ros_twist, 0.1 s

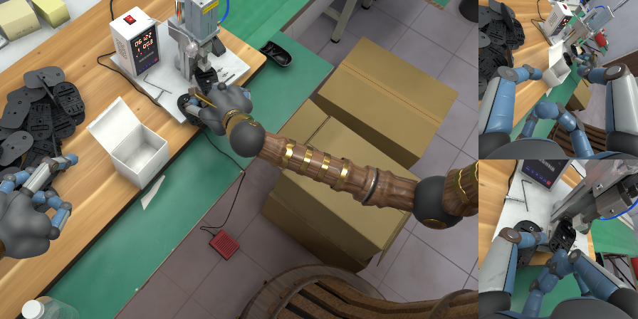R 714 -238 60, 69 -45 -56, -54 -84 1, 70, tips 0 -44 178, -25 0 117, 0 45 179, 9 0 160. L 721 211 224, 18 -83 -53, 11 -52 85, 106, tips 0 63 179, 55 0 179, 0 -63 179, 26 0 114. Camera 323 290 1011, 20 -39 -90, -78 -61 9

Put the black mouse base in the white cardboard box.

right_twist: {linear: {x: 0.013, y: -0.012, z: -0.006}, angular: {x: 0.00, y: 0.00, z: 0.00}}
right_gripper: {position: 0.070}
right_thumb: {thumb_x: 0.000, thumb_y: 0.000, thumb_z: 0.000}
right_index: {index_x: 0.000, index_y: 0.000, index_z: 0.000}
right_middle: {middle_x: 0.000, middle_y: 0.000, middle_z: 0.000}
right_ring: {ring_x: 0.000, ring_y: 0.000, ring_z: 0.000}
left_twist: {linear: {x: -0.001, y: 0.005, z: 0.000}, angular: {x: 0.00, y: 0.00, z: 0.00}}
left_gripper: {position: 0.106}
left_thumb: {thumb_x: 0.000, thumb_y: 0.000, thumb_z: 0.000}
left_index: {index_x: 0.000, index_y: 0.000, index_z: 0.000}
left_middle: {middle_x: 0.000, middle_y: 0.000, middle_z: 0.000}
left_ring: {ring_x: 0.000, ring_y: 0.000, ring_z: 0.000}
